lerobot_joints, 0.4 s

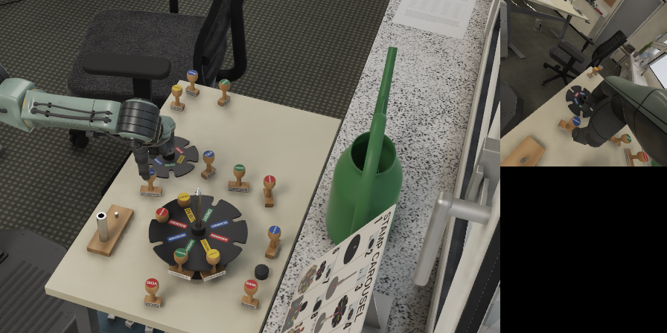R joints -10 5 95 38 -104 -92, 426 179 827, 0 0 -100, -34 94 0, 27, tips 19 24 148, 20 89 150, 8 52 89, -13 48 79. Torso joints 724. Camera 1156 -827 2032, -31 64 -70, 88 47 4
{"j1.pos": -9.7, "j2.pos": 4.6, "j3.pos": 95.2, "j4.pos": 37.7, "j5.pos": -104.0, "j6.pos": -92.4, "grip.pos": 24, "thumb_x.pos": 19.2, "thumb_y.pos": 24.3, "thumb_z.pos": 148.4, "index_x.pos": 19.6, "index_y.pos": 88.9, "index_z.pos": 150.1, "middle_x.pos": 8.0, "middle_y.pos": 52.4, "middle_z.pos": 89.3, "ring_x.pos": -13.3, "ring_y.pos": 48.3, "ring_z.pos": 79.2, "t1.pos": 724.1}

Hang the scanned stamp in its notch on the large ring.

{"j1.pos": -9.7, "j2.pos": 4.6, "j3.pos": 93.5, "j4.pos": 37.5, "j5.pos": -102.7, "j6.pos": -93.4, "grip.pos": 17, "thumb_x.pos": 19.2, "thumb_y.pos": 30.3, "thumb_z.pos": 148.4, "index_x.pos": 19.6, "index_y.pos": 81.9, "index_z.pos": 150.1, "middle_x.pos": 7.8, "middle_y.pos": 52.8, "middle_z.pos": 89.2, "ring_x.pos": -13.4, "ring_y.pos": 48.8, "ring_z.pos": 78.7, "t1.pos": 724.0}
